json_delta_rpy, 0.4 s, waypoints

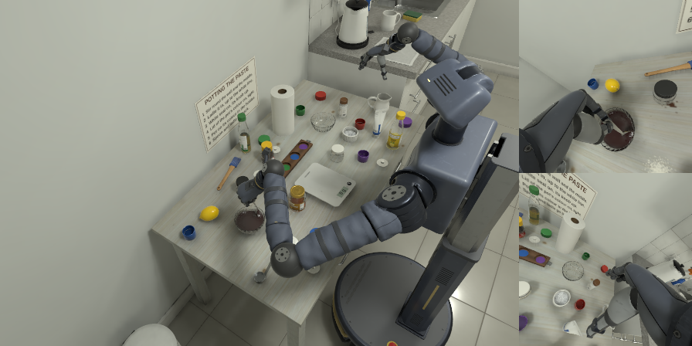R 440 -439 1108, 0 0 -100, 98 -21 0, 96, tips 15 -12 123, 21 106 124, 4 106 125, -13 107 122, -28 104 102. L 572 255 901, 4 -17 -98, -78 -62 8, 0, tips 16 -40 123, 17 -50 125, 7 -45 63, -10 -43 56, -22 -42 51. Base. Camera -18 872 1957, 45 -51 -73, -80 -59 -7

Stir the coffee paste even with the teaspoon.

{"right": {"position": {"x": 0.1, "y": -0.2, "z": -0.2}, "thumb": {"thumb_x": -0.1, "thumb_y": 0.1, "thumb_z": 0.0}, "index": {"index_x": 0.0, "index_y": -0.1, "index_z": 0.0}, "ring": {"ring_x": 0.0, "ring_y": -0.1, "ring_z": 0.0}}, "left": {"position": {"x": -19.8, "y": 28.6, "z": 0.9}, "rotation": {"roll": 12.2, "pitch": 9.0, "yaw": 0.1}, "thumb": {"thumb_x": 6.5, "thumb_y": -30.0, "thumb_z": -16.0}, "index": {"index_x": 6.0, "index_y": 27.2, "index_z": -15.1}, "middle": {"middle_x": 0.0, "middle_y": 0.2, "middle_z": 0.0}, "ring": {"ring_x": -0.1, "ring_y": -0.1, "ring_z": -0.1}, "little": {"little_x": 0.3, "little_y": 0.0, "little_z": -0.1}}}
